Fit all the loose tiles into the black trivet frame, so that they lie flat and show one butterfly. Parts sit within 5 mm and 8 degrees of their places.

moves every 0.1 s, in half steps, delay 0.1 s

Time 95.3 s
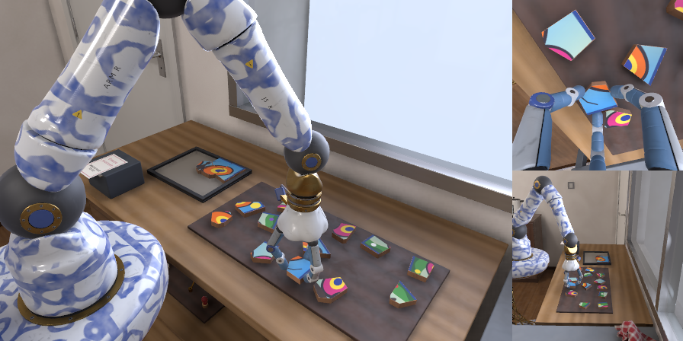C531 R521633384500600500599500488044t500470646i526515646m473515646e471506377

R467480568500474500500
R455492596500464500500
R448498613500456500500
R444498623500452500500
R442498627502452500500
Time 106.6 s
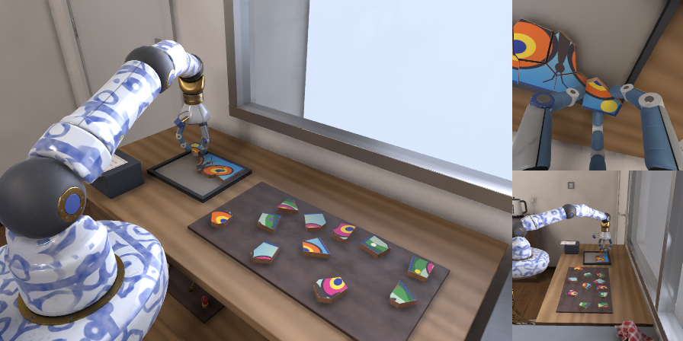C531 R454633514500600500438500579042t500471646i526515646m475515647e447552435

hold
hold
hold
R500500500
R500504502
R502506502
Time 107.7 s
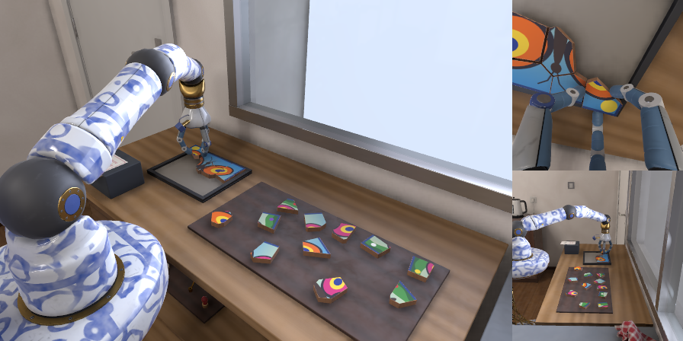C531 R454636514500600500438500578042t500471646i526515646m475515647e447553436

R502500500t500502499i497499499m503499499
Rt500499500i499500500m501500500
Ri501500500m499501500
Rt500498500i502501500m498501500
Rt500497500i502501500m498501500
hold
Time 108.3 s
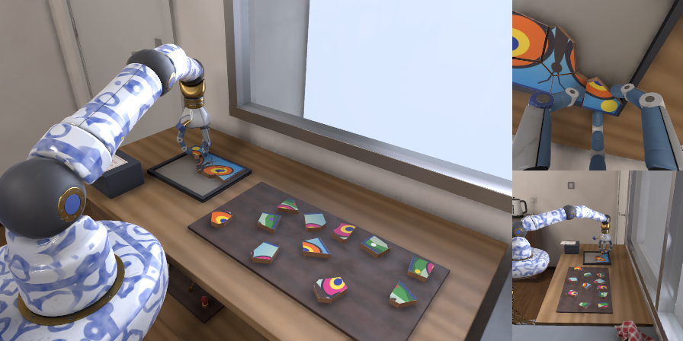C531 R454636514500600500438500578045t500470646i527515647m473516647e447553436

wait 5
Rt500499501
hold
hold
R500492500
R500482498t500499500i501501500m499501500
R501472494500504500500m498501500
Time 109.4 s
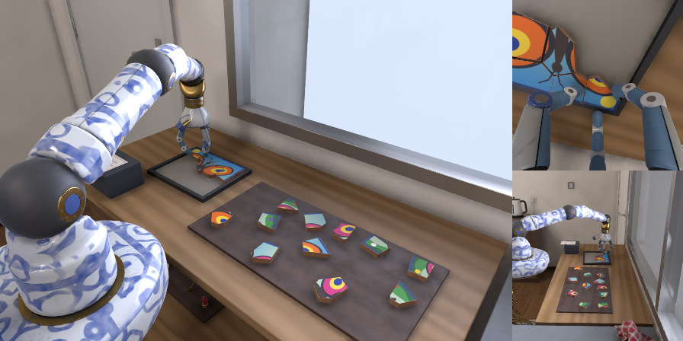C531 R454635514500600500438500578049t500467647i528516647m472516647e447553436

R504470484500512500500
R512474459500528500500
R519484432500544500500t500499500
R525492403500562502500
R530496383498576502500
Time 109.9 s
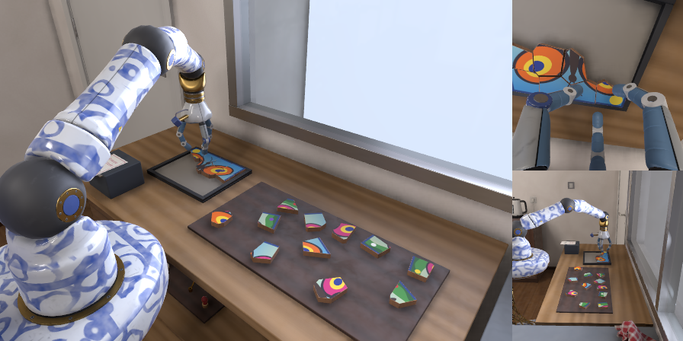C531 R457629506500600501455500589051t500466647i529517647m471517647e450539429

R534498372498582502500
R534498372498584502500
R534498370498586502500
R534500370498586502500
R536500370498586502500
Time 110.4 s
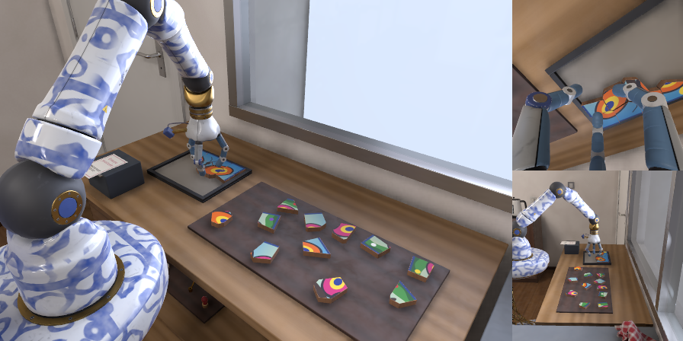C531 R467629469500600501536499593052t500466647i529517647m471517647e450512408

R536500372498584500500
R533504378496582499500
R532508384498576502500
R527512407498560502500
R518516434498542500500
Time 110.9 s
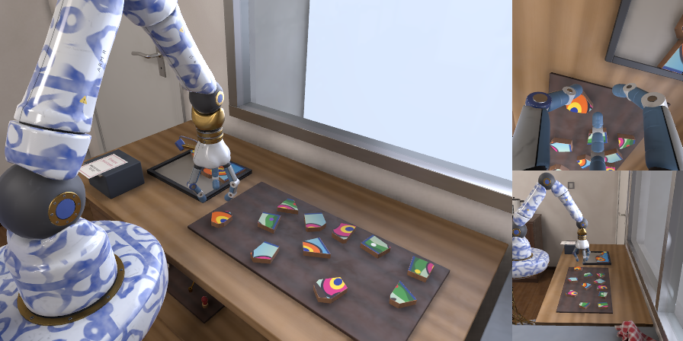C531 R476630437500600501590500544052t500466647i529517647m471517647e449503395

R509516465498524500500
R504512486498510500500
R501506496
hold
hold
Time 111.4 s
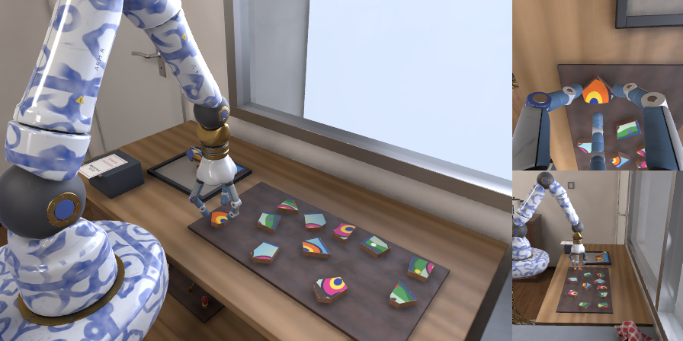C531 R478633430500600500596500529052t500466647i529517647m471517647e450503395

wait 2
R500502500
R500508500
R500510498
R500510498
R500510498
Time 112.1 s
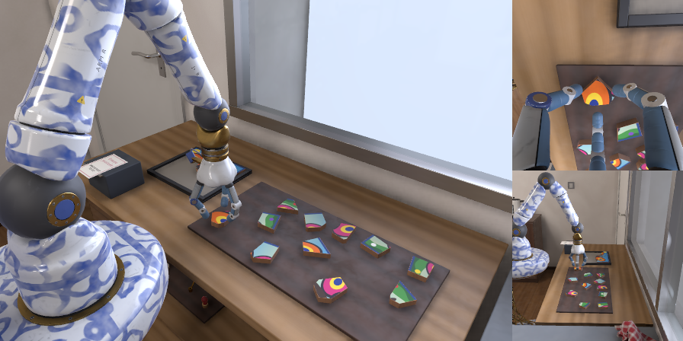C531 R478635430500600500596500530052t500466647i529517647m471517647e451504396

R500512500
R500512500t500506500i495497500m505497500
R500510500
R500508500t500506500
Rt500501499i499499499m501499499
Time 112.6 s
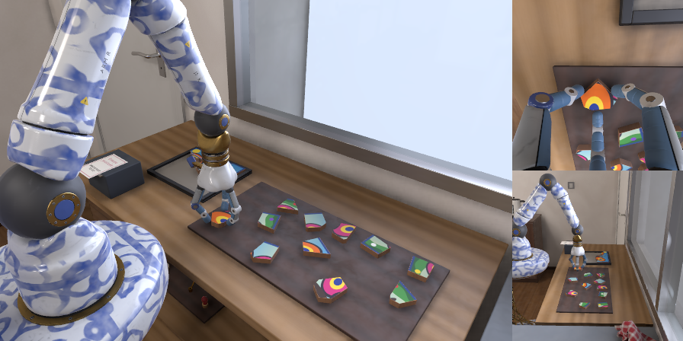C531 R478638430500600500596500530044t500470647i526515647m474515647e452505398

Rt500504498i495497498m505497498
hold
hold
hold
R500486500i496498499
R500472500
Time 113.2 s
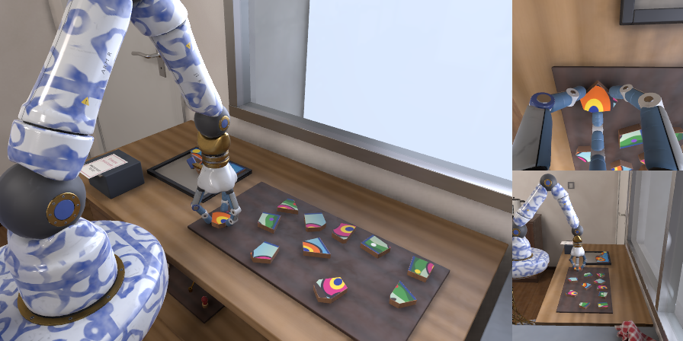C531 R478637430500600500596500530041t500471646i525514646m475514646e452505397

R499460504500496500500
R496456512500488500500
R489466531500468500500
R480480550500446500500
R473492569500424500500
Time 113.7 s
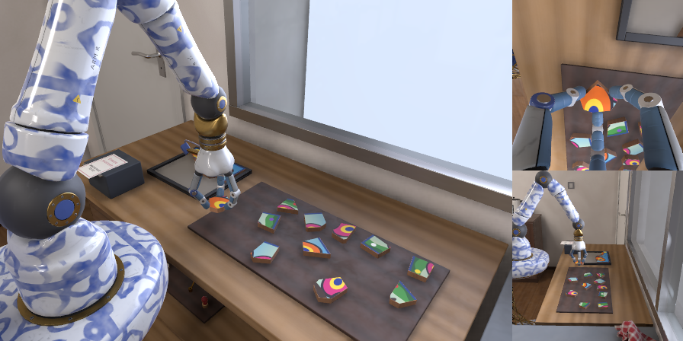C531 R476629434500600500589500545041t500471646i525514646m475514646e448502393

R469498582500408500500
R466500588500402500500
R464500591500400500500
R464500591502398500500
R466500590502400500500
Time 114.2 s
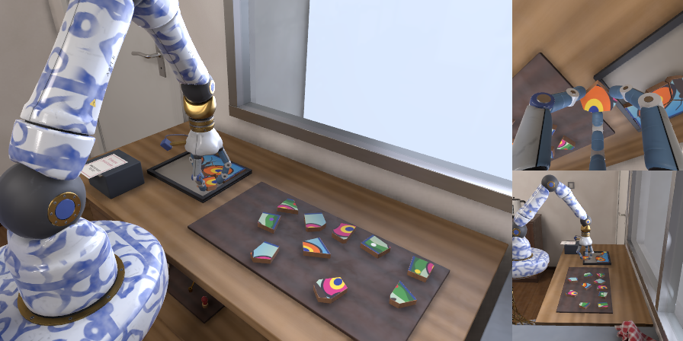C531 R466628459500600499513501599041t500472646i525514646m475514646e451509403

R466498590502400500500
R464500591502398500500
R466500590502400500500
R466500588502400500500
R466506586502402500500
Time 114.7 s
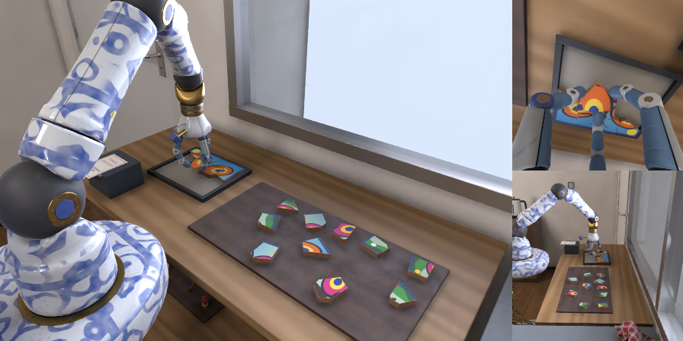C531 R458628481500600499434500575041t500472646i525514646m475514646e455519413

R469512582502410500500
R476516565502428500500
R481520544502448498500
R490518523502472498500
R496514510502488500500
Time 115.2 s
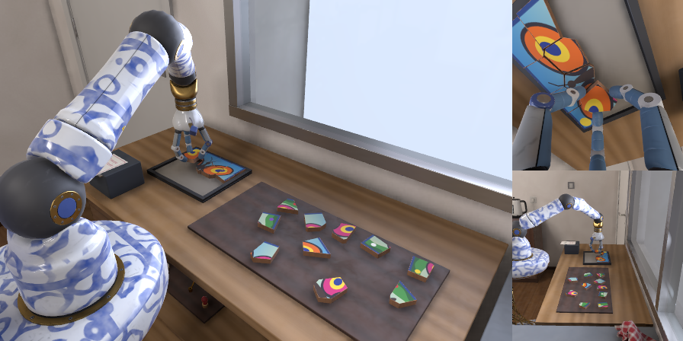C531 R451632498500600499401500516041t500472646i525514646m475514646e456536425

R500506502
hold
hold
R500500500
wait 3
R500500500
R500506502
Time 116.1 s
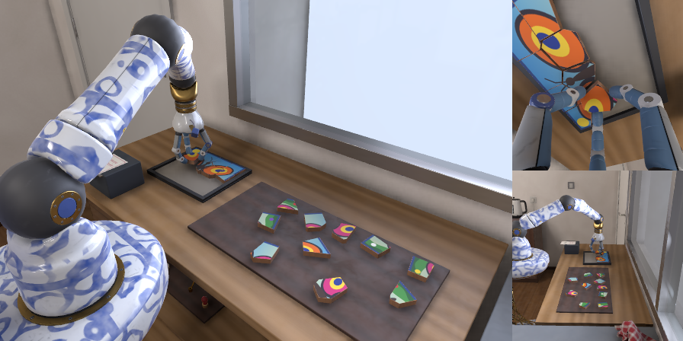C531 R451633499500600500401500515041t500472646i525514646m475514646e456536426

R500510502
R500510500t500503500i495499499m505497499
R502508500
R504504501500498500500
R504502501
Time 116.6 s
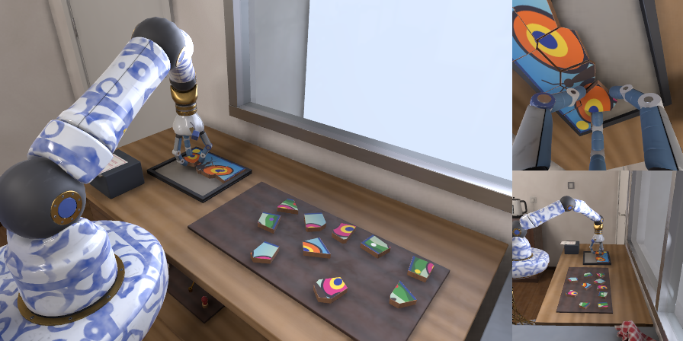C531 R451636499500600500401500515041t500472647i524515646m475514647e456538426

R504500501500498500500
R504500501
hold
Rt500501499i498499499m503498499
Rt500499500i500499500m500499500
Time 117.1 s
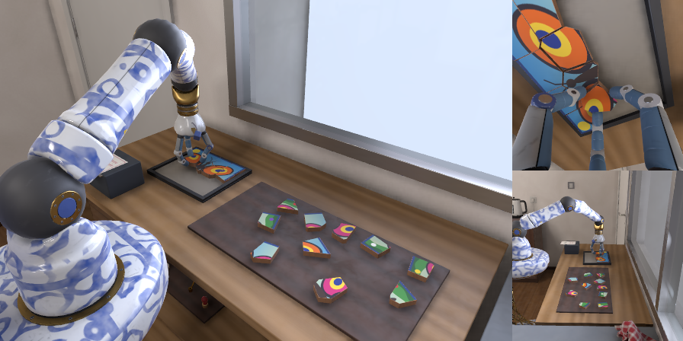C531 R452636499500600500401500513041t500472647i524515646m475515647e456538426

Ri501500500m499500500
Rt500498500i502501500m499501500
Rt500497500m498501500
Ri502501500m498501500
Rt500497500i501501500
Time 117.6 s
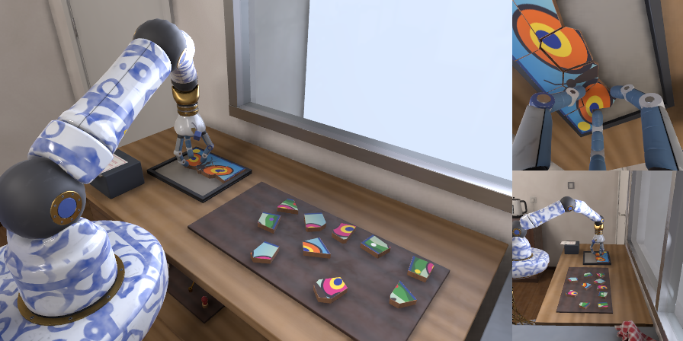C531 R452636499500600500401500513046t500469646i526516646m472516647e456538426

hold
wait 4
R500490500t500500501
R500480500t500497501i503501500m498502500
R503472494500502500500t500497500
R508470485500508500500i503501500
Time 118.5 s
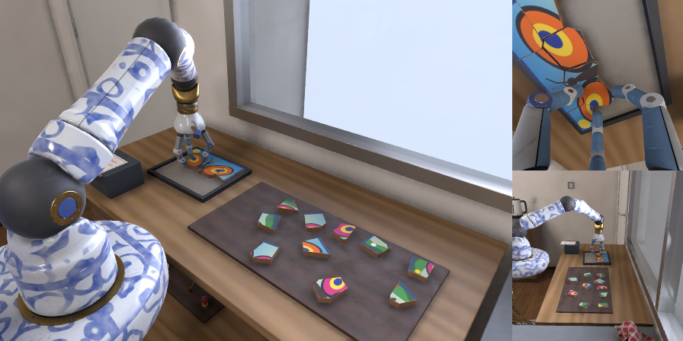C531 R452634499500600500401500513049t500467647i527517647m471516647e456537426

R520476463500522500500
R532484438500536500500
R544492414500548500500
R553496395498560502500
R560498386498564502500
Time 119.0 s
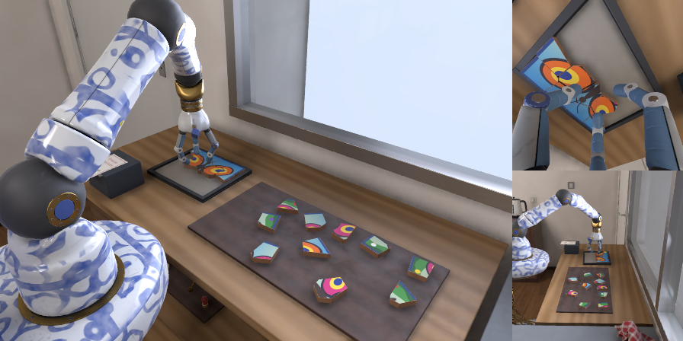C531 R460629484500600501410500543055t500464647i530518647m469518647e460521413

R561498384498566500500
R558498386498566500500
R558500386498566502500
R561500384498566502500
R561500384498566502500
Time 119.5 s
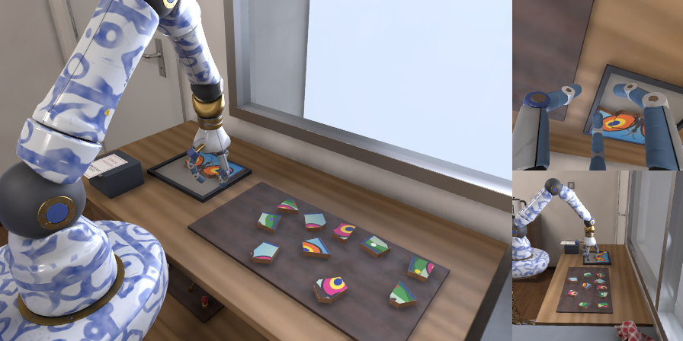C531 R474629456500600501446499584055t500464647i530518647m469518647e461510399

R561498384498566500500
R560500386498566500500
R560500386498566500500
R561500384498566502500
R558504390498564500500
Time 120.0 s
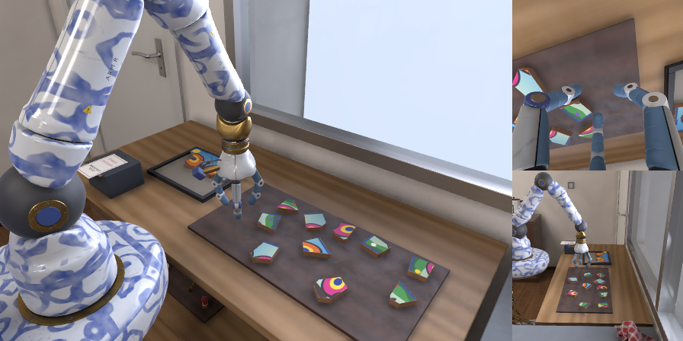C531 R492629422500600501512499599055t500464647i530518647m469518647e461502381

R553508395498558500500
R541514417498546500500
R530518440498534500500
R517516468498518500500
R508510487500506500500
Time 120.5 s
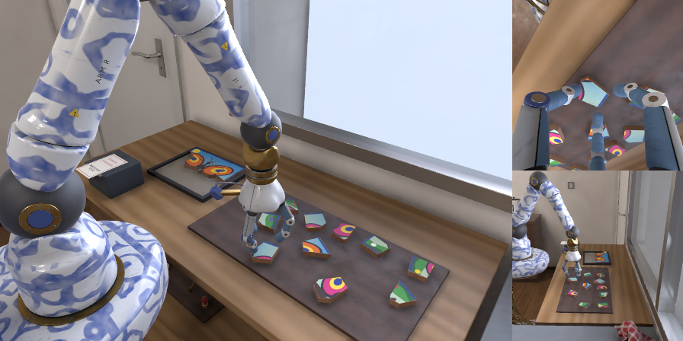C531 R503632400500600500552500585055t500464647i530518647m469518647e465502376

R503504496500502500500
R500502500
hold
hold
hold
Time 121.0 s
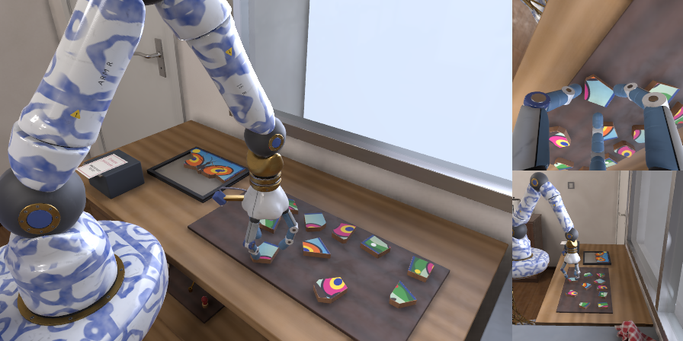C531 R504633399500600500555500584055t500464647i530518647m469518647e466503376

R500500500
R498504500
R498508498
R498510498
R500510498
R500508500
R500508500
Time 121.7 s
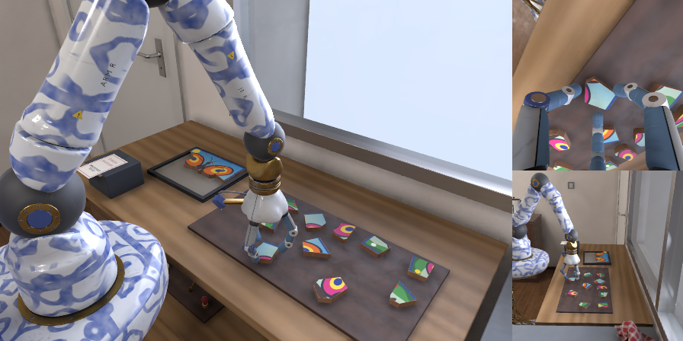C531 R504635398500600500555500584055t500464647i530518647m469518647e468504376

R498510500
R498510500t500505500i496497500m505497499
R500508500
R500506500t500505500i496497500m505497499
Rt500505500i496498500m504497500
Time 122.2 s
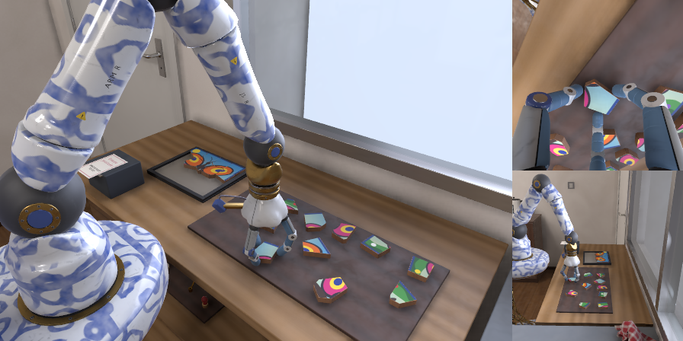C531 R504638398500600500555500584047t500469647i527516647m473516646e469505377

Rt500503499i496498499m504498499
Ri495497498m504497499
Rm504498498
Rt500502499
Ri496498499
R500492500
R500480500
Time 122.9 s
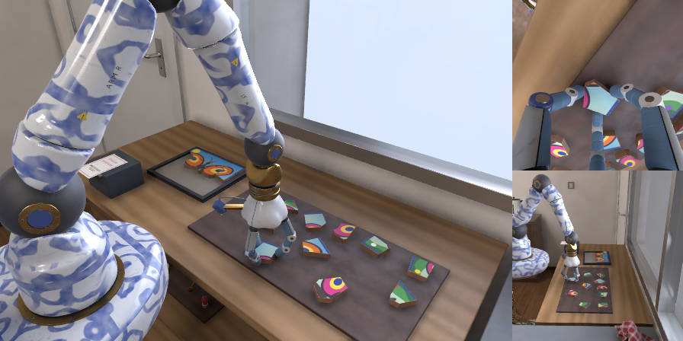C531 R504638398500600500555500584044t500470646i526514646m474514646e469505377

R500466502500502500500
R497456508500506500500
R490458525500516500500
R478472547500532500500
R466486574500550500500
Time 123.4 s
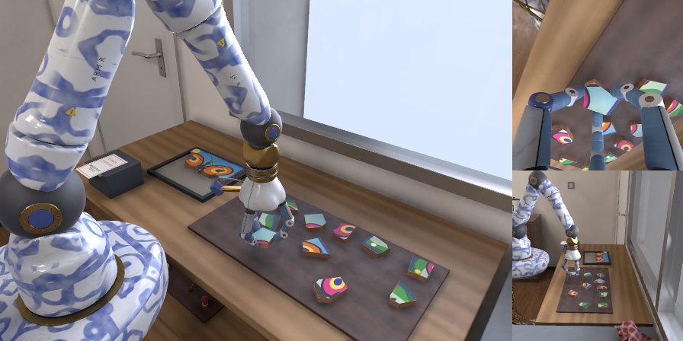C531 R502629402500600500562500579044t500470646i526514646m474514646e463501376

R457494596500566500500
R451500608500574500500
R450502612500576500500
R450500612502576500500
R448500611502578500500e468520560
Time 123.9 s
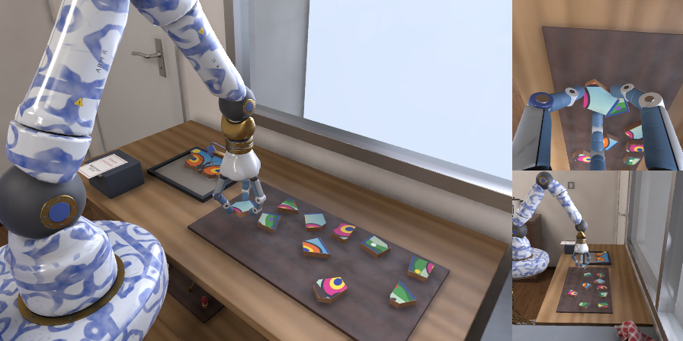C531 R489628432500600499598500520044t500470646i526514646m474514646e452504394

R448500613502580500500
R448500611502578500500
R451504610502576500500
R451508606502574500500
R458516591502564500500m504500499
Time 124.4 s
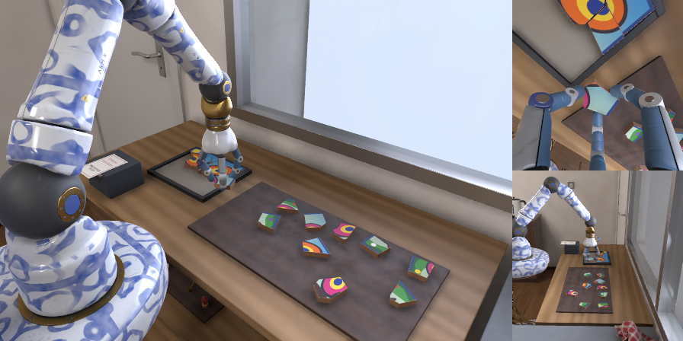C531 R476628459500600499590500457044t500470646i526514646m474514646e444510408

R469522568502548498500
R481522542502532498500
R491518521502516500500m504499499
R499510506
R502504500
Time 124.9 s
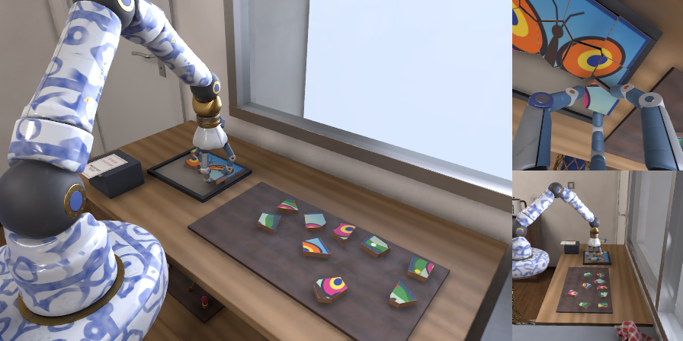C531 R470634473500600500571500430044t500470646i526515646m474515646e438519420

R500500498500500500500
hold
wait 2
R498500500
R494500501500502500500
R494502501
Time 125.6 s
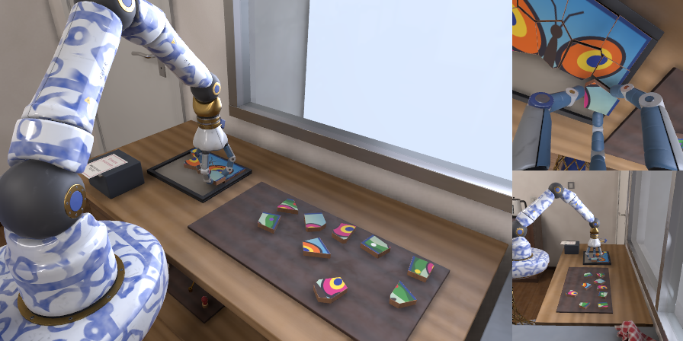C531 R469634472500600500571500430044t500470646i526515646m474515646e438519420

R496502501
R498504502
R500506500
R500508500
R500506502
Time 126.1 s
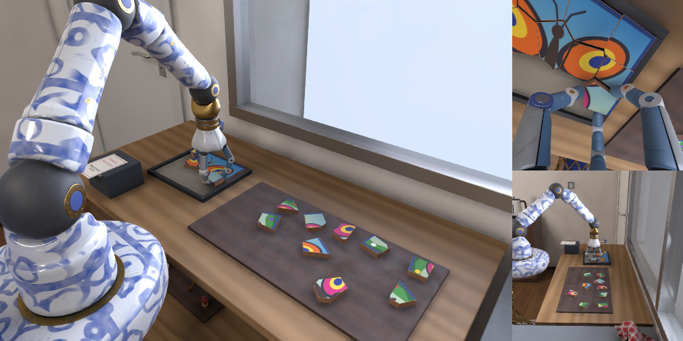C531 R469635473500600500571500429044t500470646i526515646m474515646e437520420

R499502504
R499500504
R499500504
hold
Rt500501500i498499499m502499500
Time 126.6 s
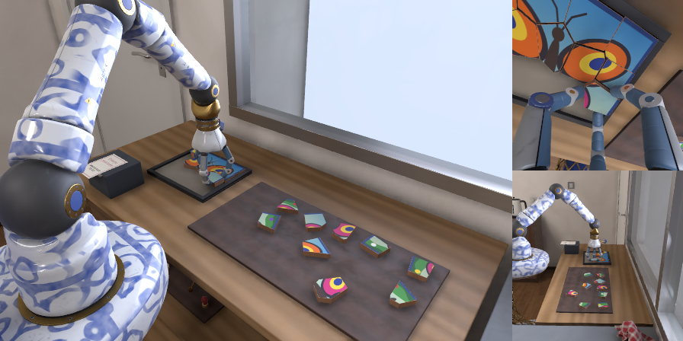C531 R468636474500600500571500429044t500470646i526515646m474515646e437520421

Rt500499500i500499500m501500500
Ri501500500m499501500
Rt500498500i502501500m499501500
hold
hold
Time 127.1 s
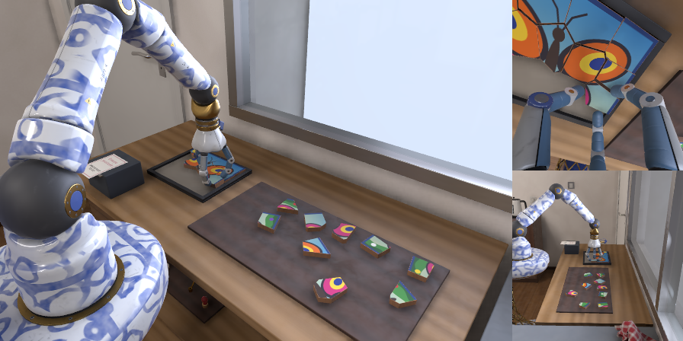C531 R468636474500600500571500429047t500468646i527515646m473516646e437520421

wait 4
R500492500
R500482498500498500500i501501501
R505472495500496500500i501501500m499500500
R514468490500492500500t500499500i501501500
R534474475500480500500
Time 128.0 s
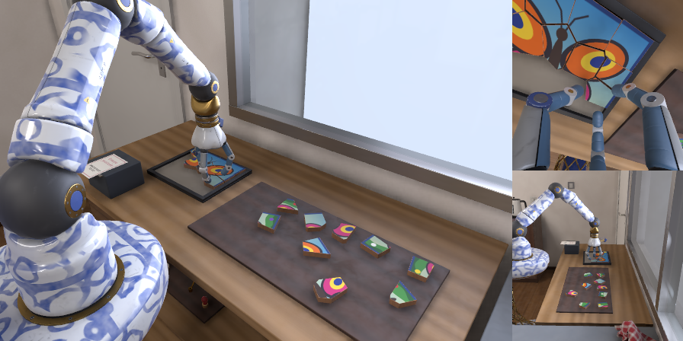C531 R469632473500600500572500430048t500468646i529516647m473516646e437519419

R557486458500468500500m499501500
R580494442500454500500
R594498430498444500500
R601498425498440500500
R605500421500440500500
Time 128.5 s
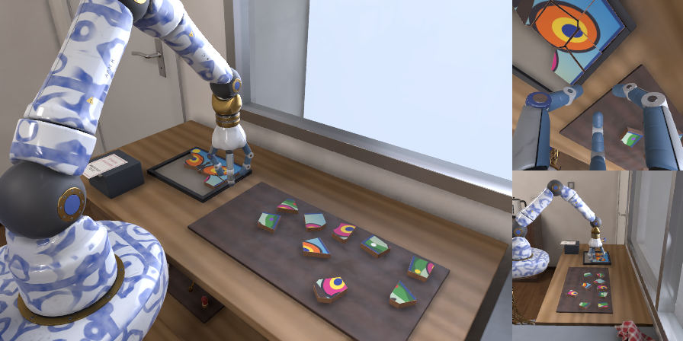C531 R486629461500600500591500458050t500467646i529517646m471517646e448514412

R605500421500438500500
R605498421500438500500
R605500423500438500500
R605500423498438500500
R605500423498438500500
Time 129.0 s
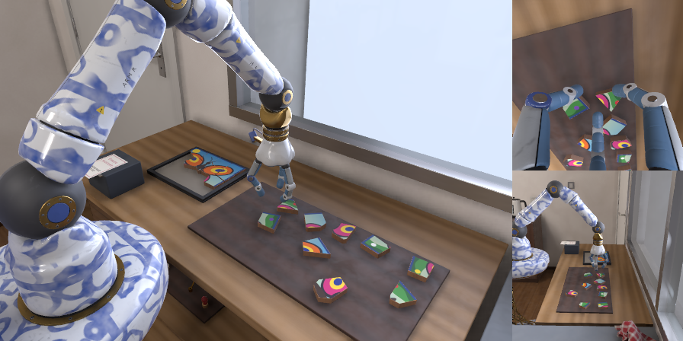C531 R514629440500600501599500514051t500467646i529517646m471517646e467514400

R603500423500438498500
R601504425500440498500
R594508430500446498500
R575514445500456500500
R553516460500468500500
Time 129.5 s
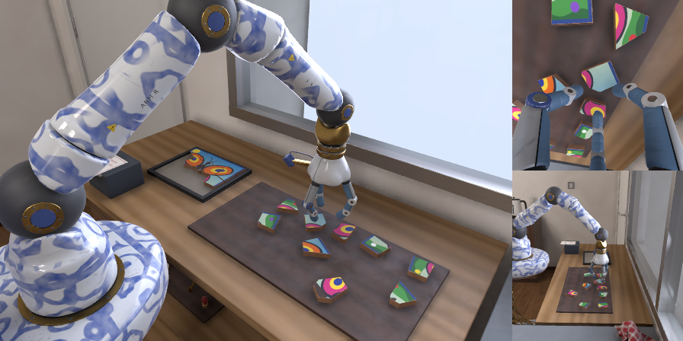C531 R541629420500600500577500564051t500467646i529517646m471517646e484521387

R530514478500482498500
R511510492
hold
hold
hold
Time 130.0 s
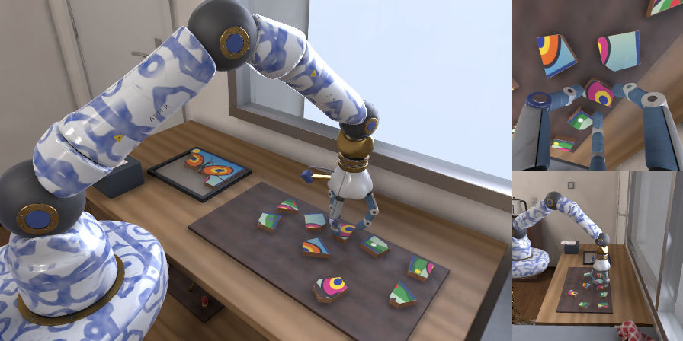C531 R549633414500600500566500575051t500467646i529517646m471517646e489526383

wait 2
R500502500
R500506500
R498508500
R498508500
R498508500
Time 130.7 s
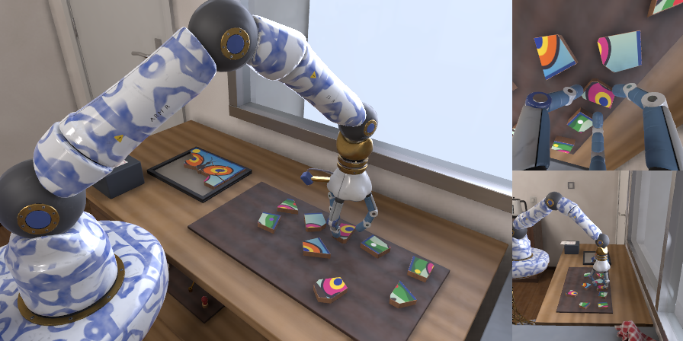C531 R549634414500600500566500575051t500467646i529517646m471517646e489526383

R500510500
R500510500
R500508500
R500508500t500504500i496498500m504497500
R500508500
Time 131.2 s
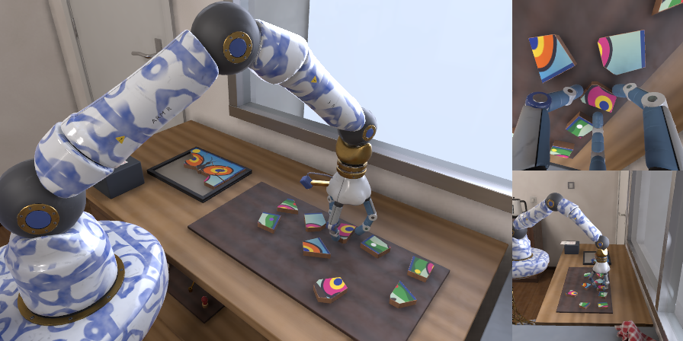C531 R549637414500600500566500575050t500468646i529516646m472517646e490527384

R500506500t500504500i496498500
Rt500504500i496498500m504498500
Rt500504500i496498500m503498500
Rt500502500i497498499m503498499
Rt500502499i496497498m505497498
hold
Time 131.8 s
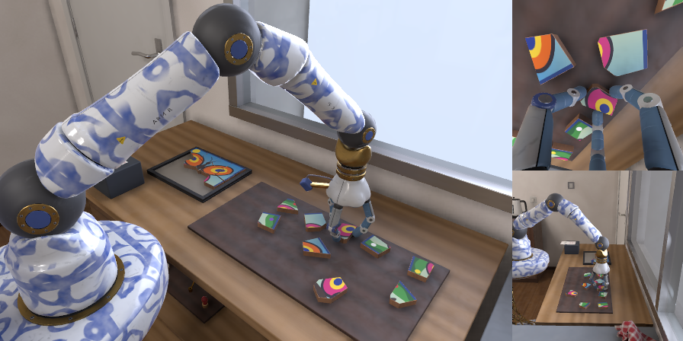C531 R549637414500600500566500575040t500472647i525514647m476514647e490528384

Rm504498498
R500494500i496499499
R500482500
R498466502
R493456505500502500500
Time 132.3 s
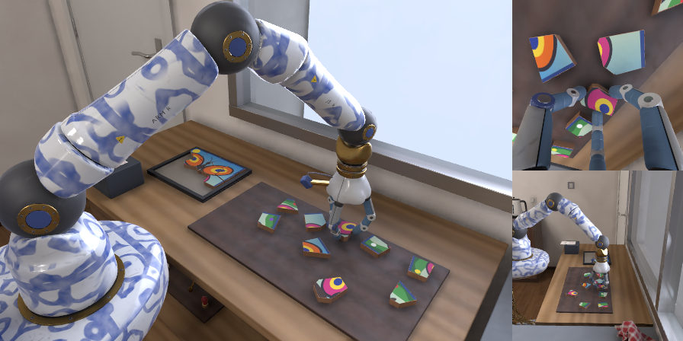C531 R549635414500600500566500575040t500472646i525514646m476513646e490527384

R477460517500510500500
R456474534500522500500
R431488552500534502500
R411496565500542502500
R402498572500548500500
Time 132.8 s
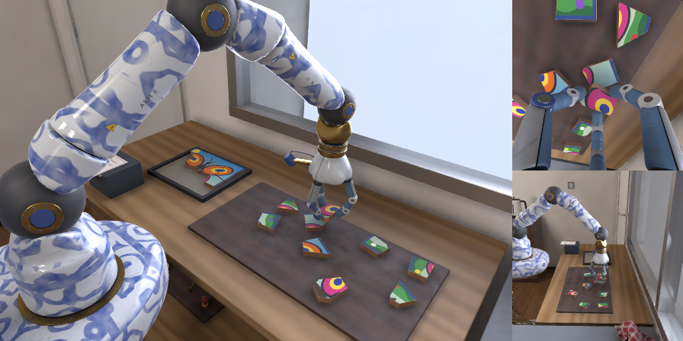C531 R537628423500600500579500561040t500472646i525514646m476514646e482520387

R397498577500550500500
R395498579500550502500
R395498577500550502500
R397500577500552500500
R397500577500552500500
